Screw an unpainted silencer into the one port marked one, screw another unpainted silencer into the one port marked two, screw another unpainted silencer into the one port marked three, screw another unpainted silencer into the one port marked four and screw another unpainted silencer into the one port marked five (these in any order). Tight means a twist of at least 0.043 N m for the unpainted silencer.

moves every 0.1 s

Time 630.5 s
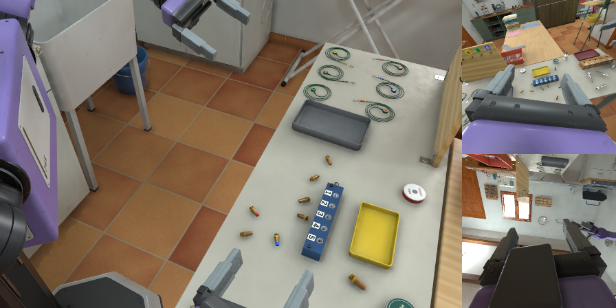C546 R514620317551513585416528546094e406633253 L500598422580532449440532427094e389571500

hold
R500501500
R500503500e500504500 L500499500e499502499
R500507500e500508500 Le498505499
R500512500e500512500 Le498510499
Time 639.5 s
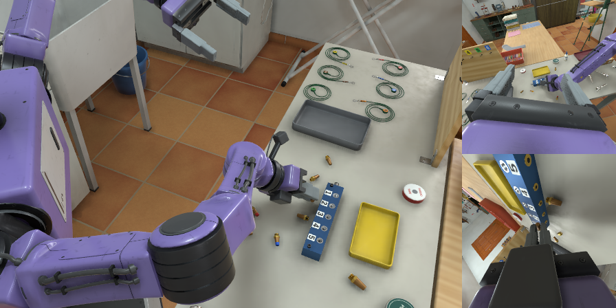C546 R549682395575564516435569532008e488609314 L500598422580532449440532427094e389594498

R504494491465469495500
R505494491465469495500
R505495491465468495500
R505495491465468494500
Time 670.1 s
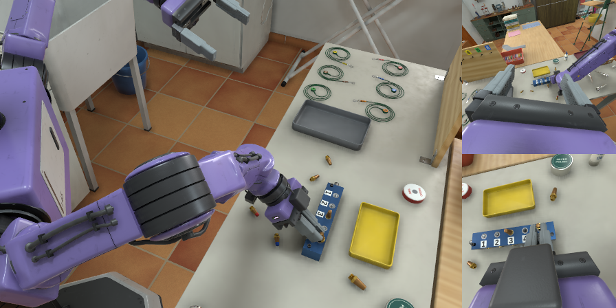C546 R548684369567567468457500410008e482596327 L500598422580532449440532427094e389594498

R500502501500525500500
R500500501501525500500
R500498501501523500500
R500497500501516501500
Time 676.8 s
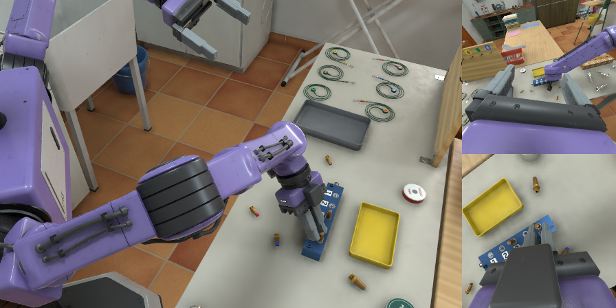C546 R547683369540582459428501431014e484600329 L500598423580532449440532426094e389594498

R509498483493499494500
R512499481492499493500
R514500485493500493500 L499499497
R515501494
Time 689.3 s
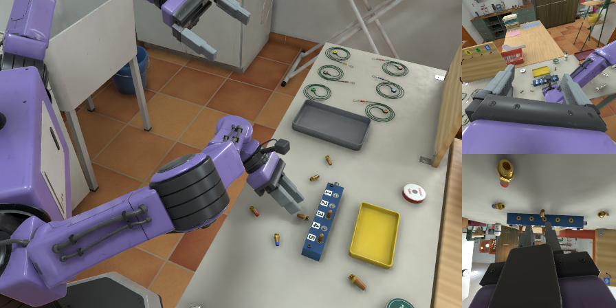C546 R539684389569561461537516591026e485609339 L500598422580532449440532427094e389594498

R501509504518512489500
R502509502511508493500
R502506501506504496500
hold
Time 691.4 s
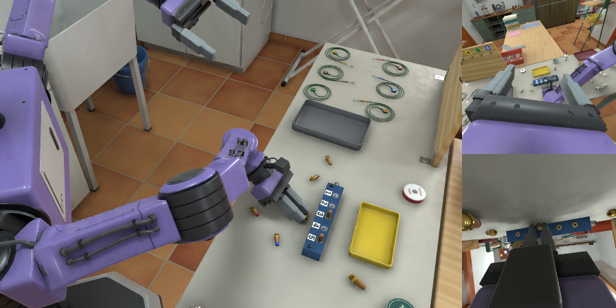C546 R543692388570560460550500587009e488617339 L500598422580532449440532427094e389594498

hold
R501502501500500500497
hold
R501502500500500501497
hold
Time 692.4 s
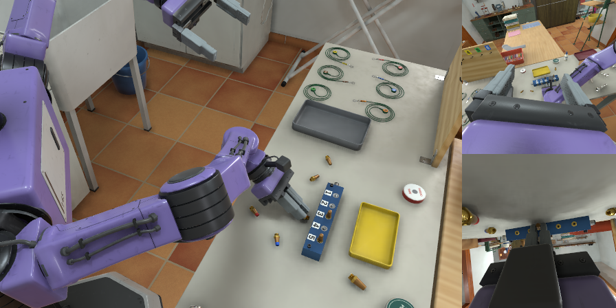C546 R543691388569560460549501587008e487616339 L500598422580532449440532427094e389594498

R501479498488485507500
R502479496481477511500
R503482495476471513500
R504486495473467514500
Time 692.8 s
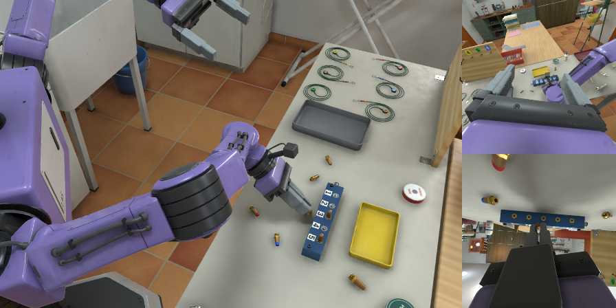C546 R544684387572561466522526594008e487610335 L500598422580532449440532427094e389594498

R504489494472466514500
R503492494472466513500
R503493494472466513500
R503494495471466512500
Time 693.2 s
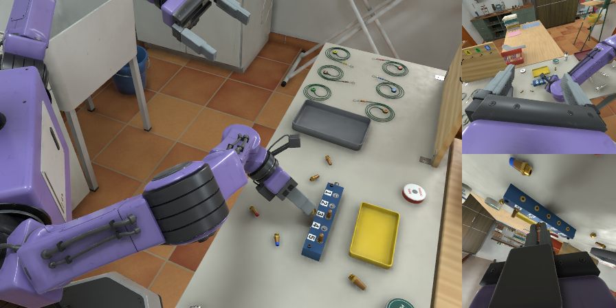C546 R545681385574563475479556580008e485603330 L500598422580532449440532427094e389594498

R504495495471465511500
R504496495471465510500
R503497494471465509500
R503498494471465508500
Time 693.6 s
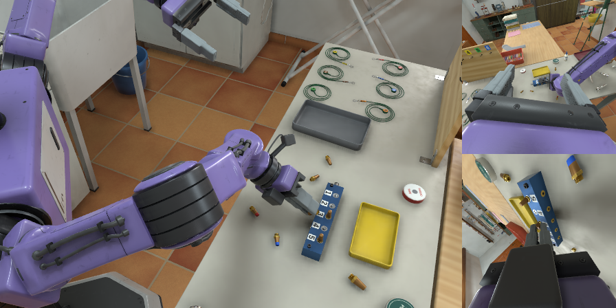C546 R546680383574565484445573541008e484599326 L500598422580532449440532427094e389594498

R503498494471464507500
R503499495471464506500
R503499495471464505500
R503499495470464504500
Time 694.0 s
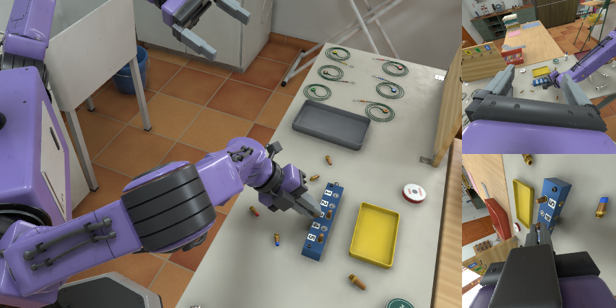C546 R547680381574566493433574489008e482595322 L500598422580532449440532427094e389594498

R503499494470464504500
R504500494470464503500
R504500494471464502500
R504501495471464501500
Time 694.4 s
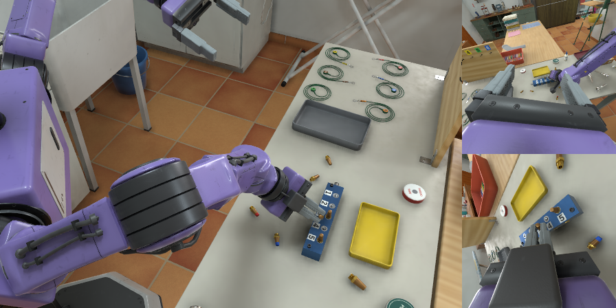C546 R549680379573568501447559439008e479591320 L500598422580532449440532427094e389594498

R503501495471464501500
R503502495471463500500
R503502494472463499500
R503503494472463498500
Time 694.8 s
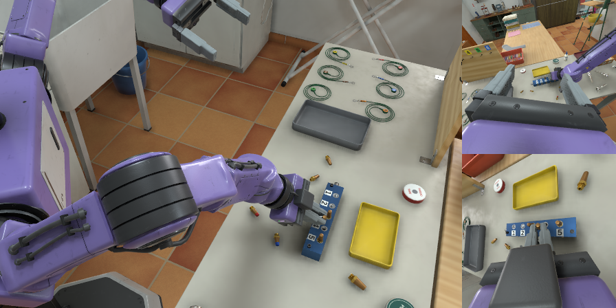C546 R550680378571570509481532407008e477588319 L500598422580532449440532427094e389594498

R503503494473464498500
R503504496475468497500
R502504497480473497500
R501505498486482498500
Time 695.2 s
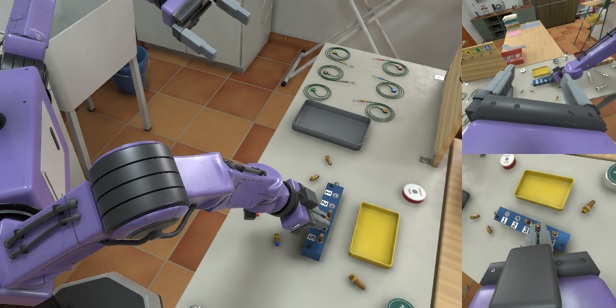C546 R551682376569571515517505402008e475585320 L500598422580532449440532427094e389594498

R501506498492490499500
hold
hold
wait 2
R499501499
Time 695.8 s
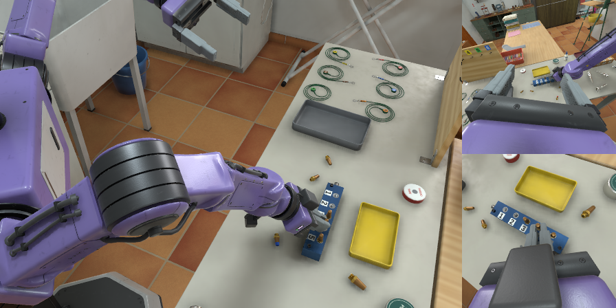C546 R551683376568571516523500403008e475585321 L500598422580532449440532427094e389594498

R499503499
R499504499
R499505500
R499504500500499500500
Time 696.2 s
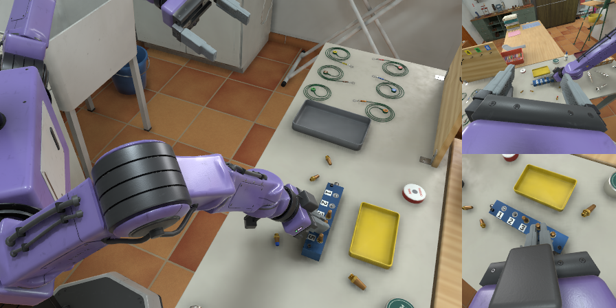C546 R551684376568571516523500403009e475586321 L500598422580532449440532427094e389594498

R499503500500501500500
R499502500500508500500
R500502500500516501500
R500502501500522501500
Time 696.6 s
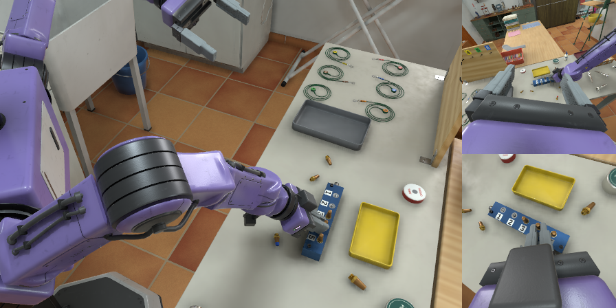C546 R551684376570571511515500401008e475586324 L500598422580532449440532427094e389594498

R500502501500524501500
R500502501500525500500
R500502501500525500500
R500502501500525500500
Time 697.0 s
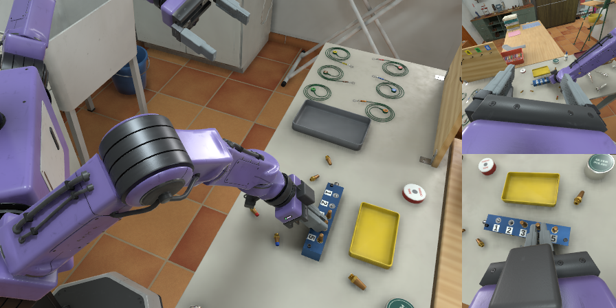C546 R551684376570571490487500401008e475587334 L500598422580532449440532427094e389594498

R500502501501525501497
R500499501501525501500
R500497500501523500500
R500497500501517500500
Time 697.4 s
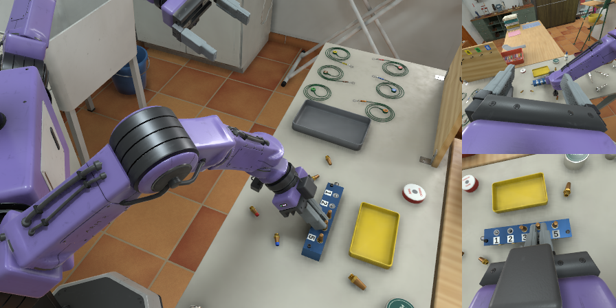C546 R551684377563572471459500409008e475592342 L500598423580532449440532426094e389594498

hold
hold
hold
hold
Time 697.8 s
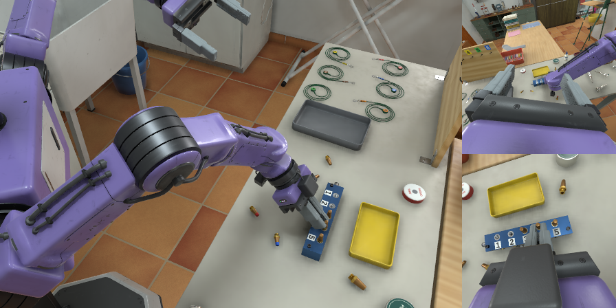C546 R551684377561572467452500412008e475593343 L501598422580532449440532427094e389594498

hold
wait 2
R500497499499500499510
R500497499499500499504
hold
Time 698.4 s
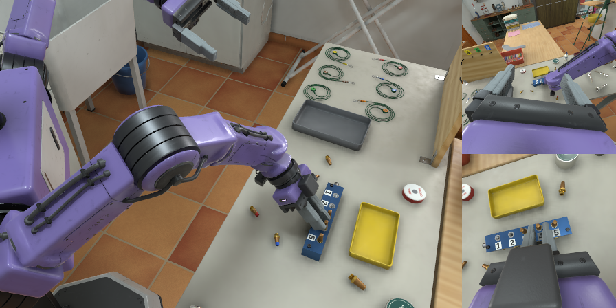C546 R551684377561572467452500412012e475593343 L500598422580532449440532427094e389594498

hold
R499500499
R496499496
R499498492
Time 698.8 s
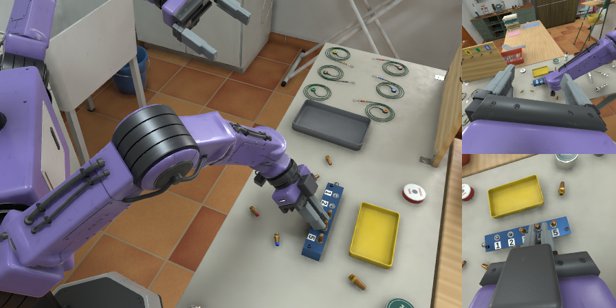C546 R550684376562571467452500412014e475592343 L501598423580532449440532427094e389594498

R506496489501499501500
R513497487501499502500
R518499485502499503500
R518502490501500503500
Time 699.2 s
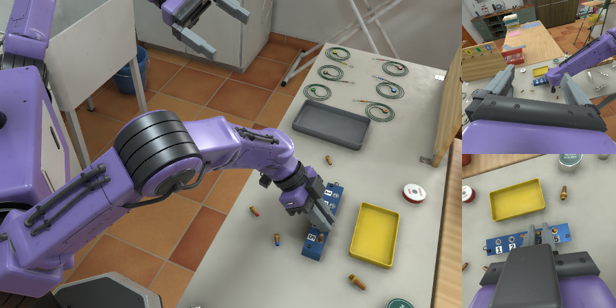C546 R554683374561574470455501411015e476592340 L500598423580532449440532426094e389594498

R516502499
R508501507
R497499512
R487498514500499500500
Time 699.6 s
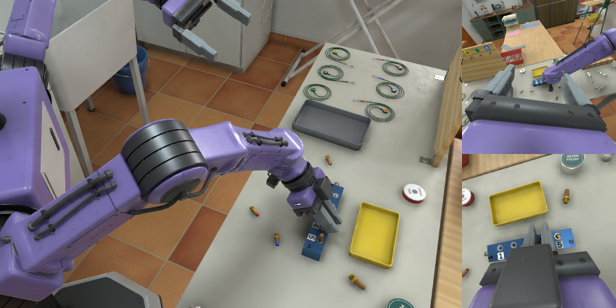C546 R557683374559574469453500412014e478595340 L501598422580532449440532427094e389594498

R481500515500498500500 L499500502
R481501510
R482502500 L499500503
R491501490501498500500
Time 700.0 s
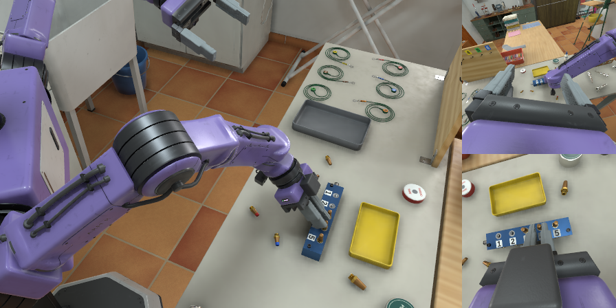C546 R551683377560574470455500411012e476593341 L500598423580532449440532426094e389594498

R503499485
R513498484
R519500483500500500500
R519502489
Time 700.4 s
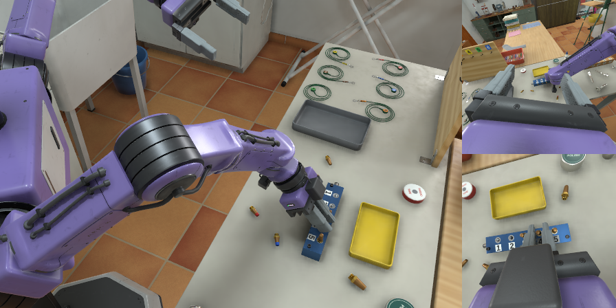C546 R554683374561575473458501409015e477592338 L500598423580532449440532426094e389594498

R517502500
R509501508499500500500
R498500513499499500500
R488499514
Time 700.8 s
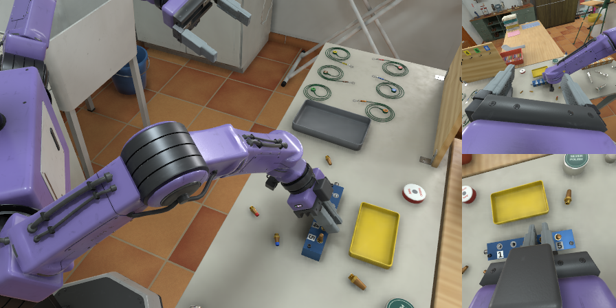C546 R557684375560574471457500410014e478595339 L501598421579532448440532427094e389594498

R481500515500498500500
R480501510500498500500
R482501500
R491500490501498500500
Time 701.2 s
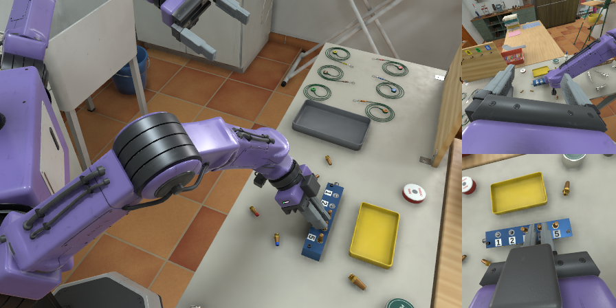C546 R551684377561574472459500409012e476592340 L500598423580532449440532426094e389594498

R503499485
R513498485501499500500
R519500484500499500500
R519502490
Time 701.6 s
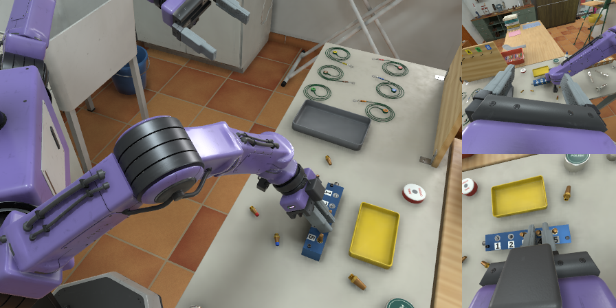C546 R554683375562575475462501408015e477591336 L500598423580532449440532426094e389594498

R517502500
R508501508
R497500513499500500500
R487499514499499500500
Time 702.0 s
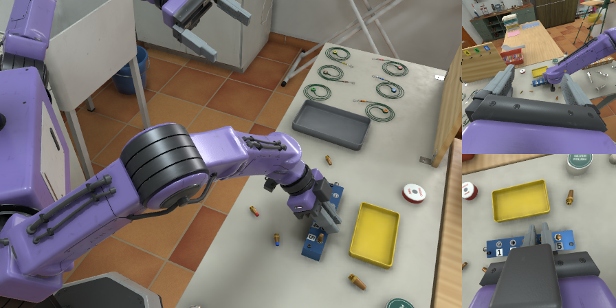C546 R557684375561575474461500408014e478594338 L501598421579532448440532427094e389594498

R481500515500498500500e492493510
R480501509e492490505
R482501499501498500500
R492500490
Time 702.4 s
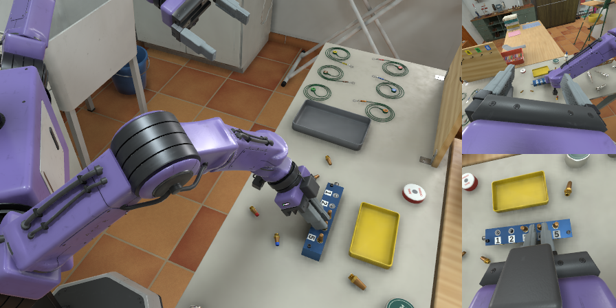C546 R551684377562574475463500407012e476591339 L500598423580532449440532426094e389594498

R504499485500499500500
R514499486500498500500
R520500485
R519501488
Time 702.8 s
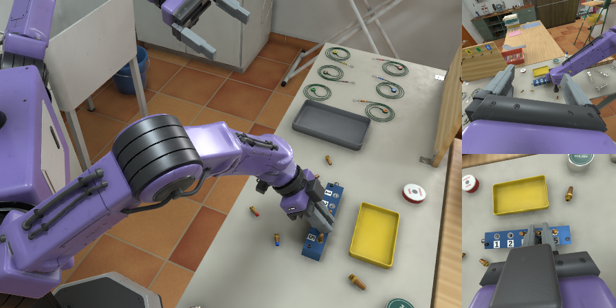C546 R555684375563574477465501406015e477591336 L500598423580532449440532426094e389594498

R514502494
R508502499
hold
hold
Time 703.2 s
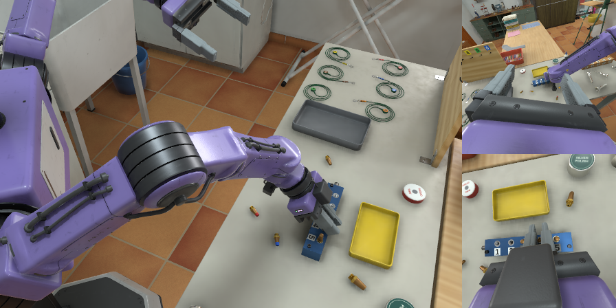C546 R557684374563574476464501407013e478593336 L500598422580532448440532427094e389594498

hold
hold
R502501505
R502500510
R497499512500498500500
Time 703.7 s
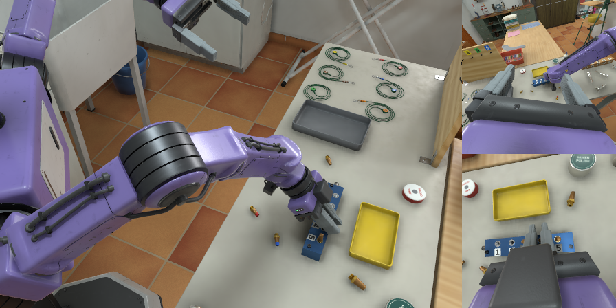C546 R558684375562574476464500407013e478594337 L500598422580532449440532427094e389594498

R489497512 L500500500
R482498514501497500500 L500500501
R479500513501497500500
R479501504501497500500
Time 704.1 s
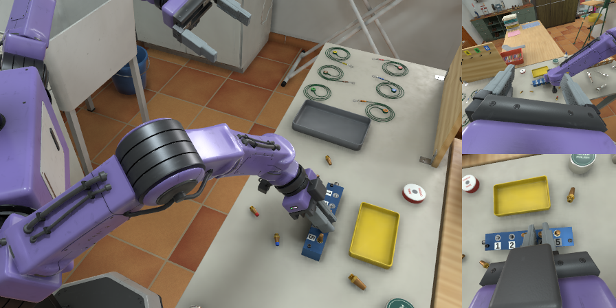C546 R554684376563574477466500406015e477592338 L501598421580532449440532427094e389594498

R486500493
R499499487501498500500
R510498485500498500500
R518499486500498500500
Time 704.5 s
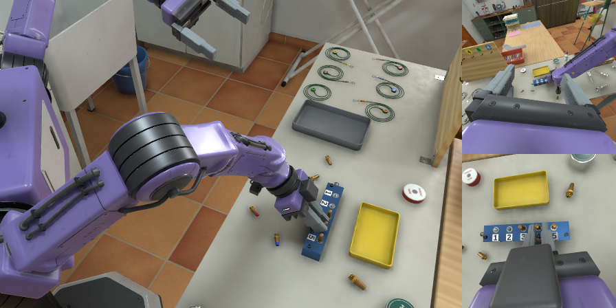C546 R551684376564574480470500405015e476590336 L500598423580532449440532426094e388594498

R521501488500498500500
R519502497
R513502507
R501501511499500500500
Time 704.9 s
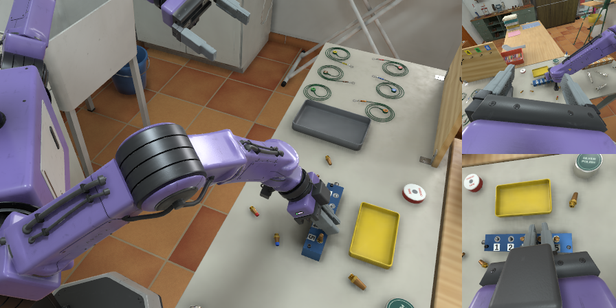C546 R557685374564575481471501404012e478592334 L500598422580532449440532427094e389594498

R490498513499498500500
R482499513499497500500 L498500503
R480500511500497500503 L498500503
R489500505501497500500 L498500503
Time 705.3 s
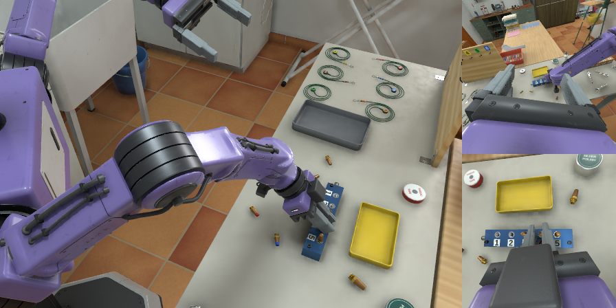C546 R554685376565574481473499404015e477591336 L501598421580532449440532427094e389594498

R502498498501498500500 L499500504
R508498494
R507499494
R503500495
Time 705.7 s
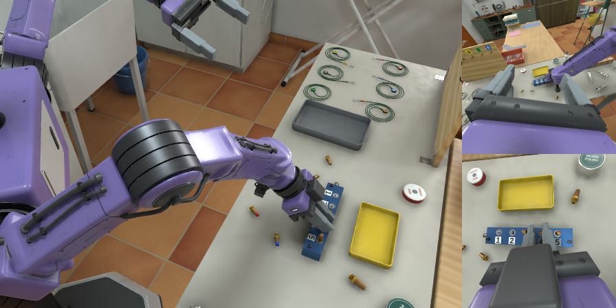C546 R554684376565574483475500403017e477591335 L500598423580532449440532426094e389594498

R501500497
L499500500
hold
hold
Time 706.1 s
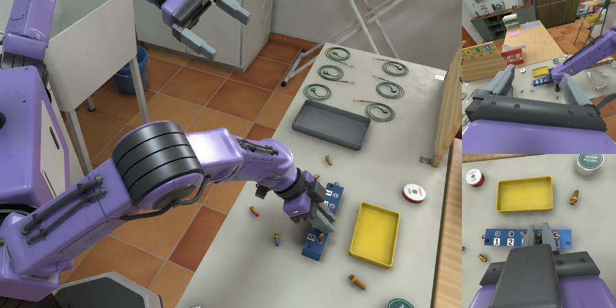C546 R555684375565574483475500403017e477591334 L500598422580532449440532427094e389594498

hold
R500502500
R500503500
R500503501
R500502500 L500500500
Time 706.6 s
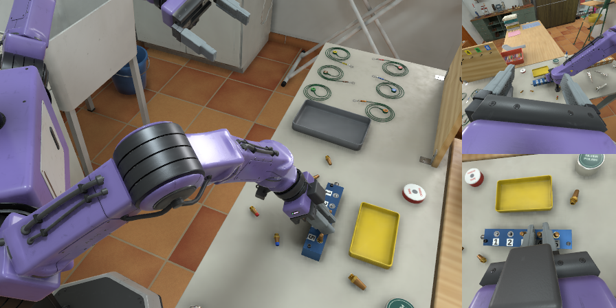C546 R555685375565574483475500403017e478591334 L500598422580532449440532427094e389594499

R500501500
hold
R500500500500500500483
hold
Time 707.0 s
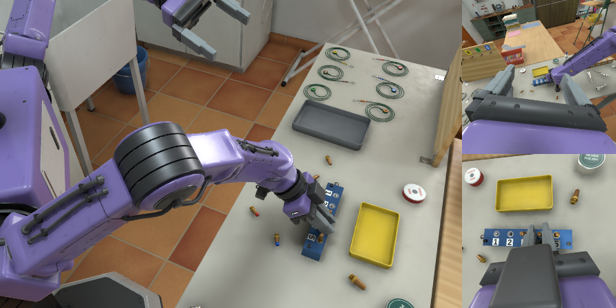C546 R555685375565574483475500403011e478591334 L500598422580532449440532427094e389594498

hold
hold
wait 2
R500500499500507500500
R500500498500514500500
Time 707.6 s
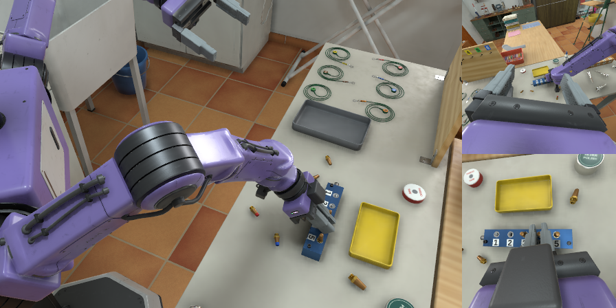C546 R555685375564574481471500404011e478591335 L500598422580532449440532427094e389594498

R500500498500519500500
R499500498500521500500
R499500498500521500500
R499500498500520500500
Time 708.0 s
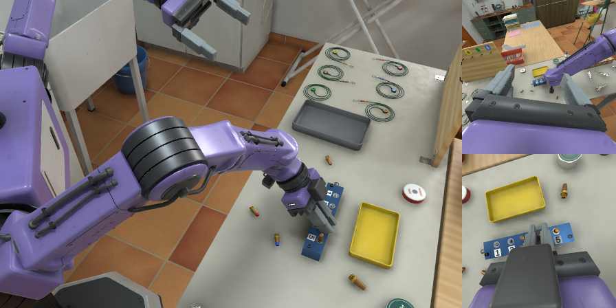C546 R555685375557574466449500414012e478595341 L500598422580532449440532427094e389594498

R499500499501514500500
hold
hold
hold
hold
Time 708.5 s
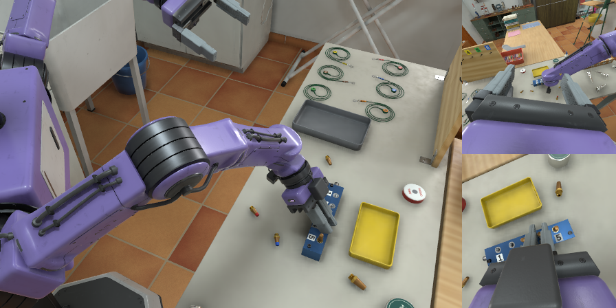C546 R554685375554575461442500419012e478597343 L500598422580532449440532427094e389594498

R500500499
hold
R500500499500501500510
R500500499500501500505
L500499499
R500500500
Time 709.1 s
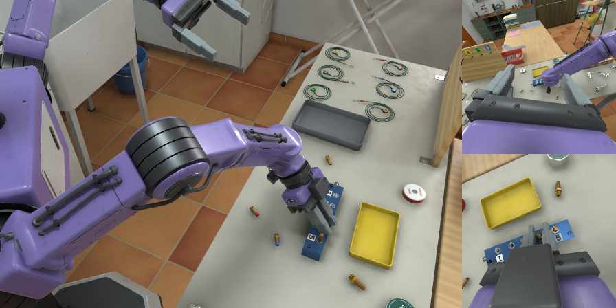C546 R554685374554575461441500419017e478597343 L500598422580532449440532427094e389594498

R499498501
R497493502 L500500500
R494485506502501497500
R491478512507504494500e489484502
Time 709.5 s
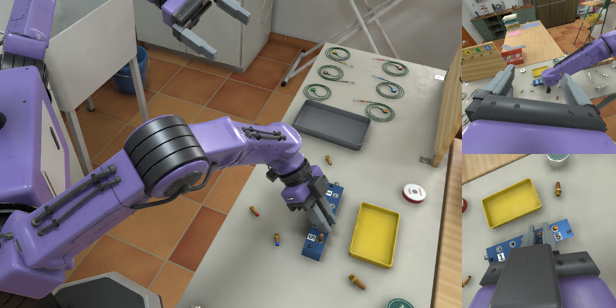C546 R554683375554574461441501419017e478596343 L500598422580532449440532427094e389594498

R491477519514509488500
R492482525523513483500
R495489528530516480509
R497494528534517480500
